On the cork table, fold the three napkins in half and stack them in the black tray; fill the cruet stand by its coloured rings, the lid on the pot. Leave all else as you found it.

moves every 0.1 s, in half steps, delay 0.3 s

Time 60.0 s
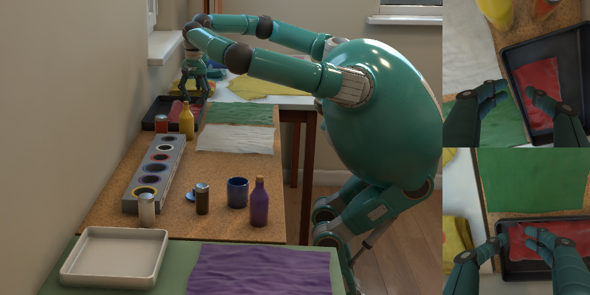C521 R482640767500600500491500400028t500477645i512522646m488522647e543592807 L475640716500600500410500543028t500523645i512478646m488478647e512589652

R505500503500490500500 L505500503500498500500
R508500506500482500500 L509500504500496500500
R513500506498476499500 L515500505500494500500
R517500506498472499500 L522500506500494500500
R521500508500470500500 L524500505502494501500
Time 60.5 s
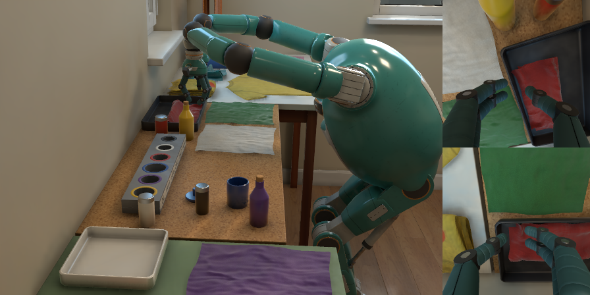C521 R482640767500600500496500400028t500477645i512522646m488522647e543593808 L476640717500600500409500542028t500523645i512478646m488478647e512589652

R525500508500470500500 L527500504502494501500
R528502507500470500500 L529500505500492500500
R530502507500468500500 L532500506498492499500
R531500508500468500500 L535500506501494498500
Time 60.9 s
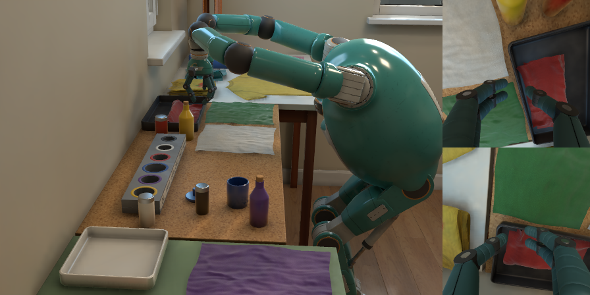C521 R486640769500600500518500402028t500477645i512522646m488522647e546593811 L481640718499600500407499538028t500523645i512478646m488478647e512588650

R535500506501468498500 L538500505501494498500
R538502505501470498500 L539502503500494500500e504486491
R539502505498470499500 L540502504500494500500e503488493
R541500506498468499500 L542502504500492500500e502496492
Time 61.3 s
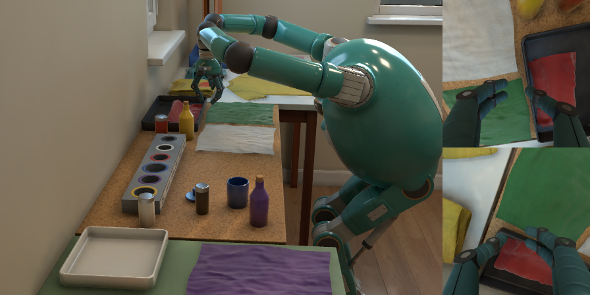C521 R493640770499600500540500409028t500477645i512522646m488522647e550594817 L488640719500600500405500533028t500523645i512478646m488478647e512588649

R541500506500468500500 L544502505501492498500e502494496
R542502504501470498500 L543502503501494498500
R544502505501470498500e525494521 L546502502500494500500
R546502506498468499500e531492524 L547502503500494500500
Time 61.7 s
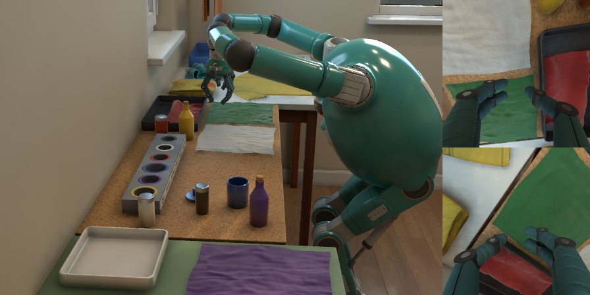C521 R502640771499600500561500421028t500477645i512522646m488522647e555594822 L497641720499600500404499527028t500523645i512478646m488478647e512586647

R548502505498468499500 L549502503500492500500
R550504506500470500500 L549504503500492500500
R549502503500470500500 L549504503501494498500
R549504503501468498500 L551504504499494497500
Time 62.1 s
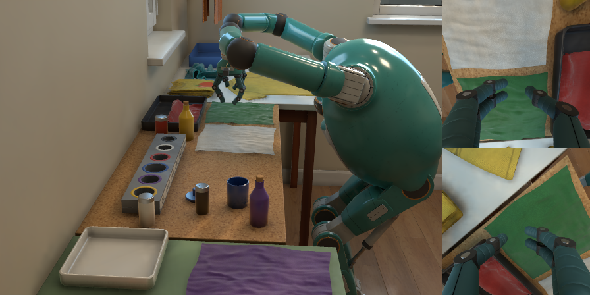C521 R512641772500600499578500437028t500477645i512522646m488522647e561593827 L507641720500600501403499523028t500523645i512478646m488478647e513584646

R553510505501468498500 L554508503498494499500
R557516505498470499500 L558516503500492500500
R563524503498470499500 L561526502500492500500
R565532502500470500500 L561534502500492500500
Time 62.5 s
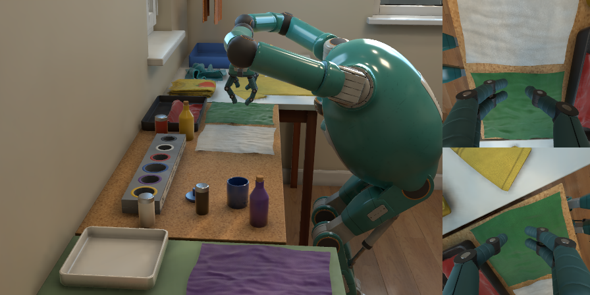C521 R523642773500600500591500458028t500477645i512522646m488522647e567593831 L518642721500600500402500517028t500523645i512478646m488478647e513583646

R563534503500474500500 L559538501501494498500
R555530502501478498500 L553534501501496498500
R542524500501482498500e525496512 L541526502500496500500
R529518500498488499500 L529518500500496500500
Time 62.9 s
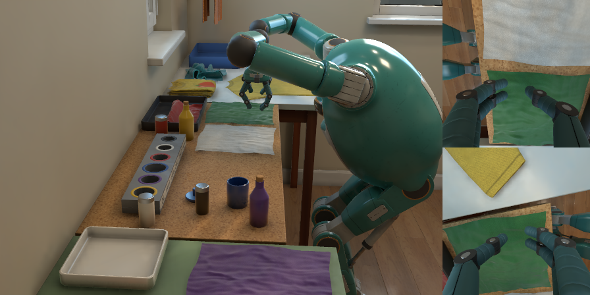C521 R537648774499600500598501479028t500477645i512522646m488522647e576594836 L531648721499600500401499512028t500523645i512478646m488478647e513583649

R514508502 L513510500
R504502500500498500500
R500500500 L500500500
hold
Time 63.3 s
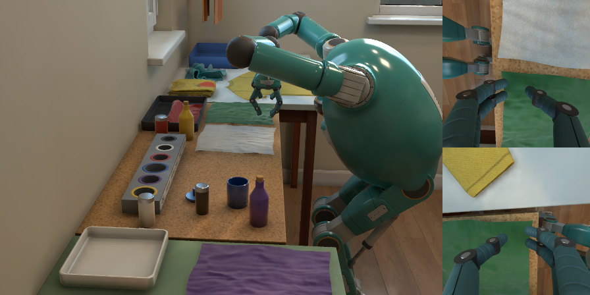C521 R545652774500600499600500490028t500477645i512522646m488522647e582593838 L540653721499600501400499509028t500523645i512478646m488478647e513584652

hold
R500504500 L500502500
R500508500 L498508499
R503512499 L498514499
R504516497 L498516499498500499500
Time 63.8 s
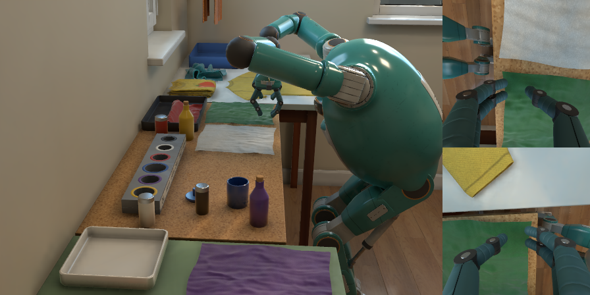C521 R545653774500600500600500491028t500477645i512522646m488522647e582593839 L540654721500600501400500509028t500523645i512478646m488478647e513585652

R503518499 L498518499
R501518498 L498518499
R501514498501500498500 L501514498
R501512498 L500510500
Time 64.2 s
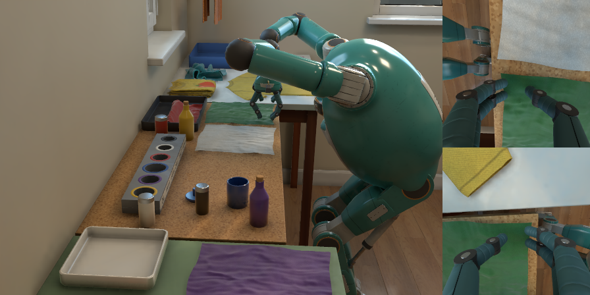C521 R546656773500600500600500491028t500477645i512522646m488522647e582594839 L539657721500600500400500509028t500523645i512478646m488478647e512586653

hold
hold
hold
R500500500
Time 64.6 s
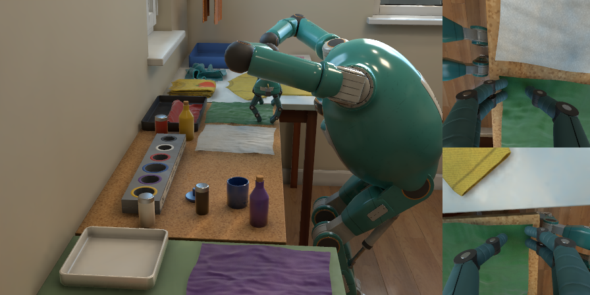C521 R546659773501600500600499491028t500477645i512522646m488522647e581596839 L539659721500600500400500509028t500523645i512478646m488478647e512588653

R500502500 L500502500
R500504500 L500506500
R500506500 L501506498
L501504498
R500504500 L500504500
R500504500 L500504500
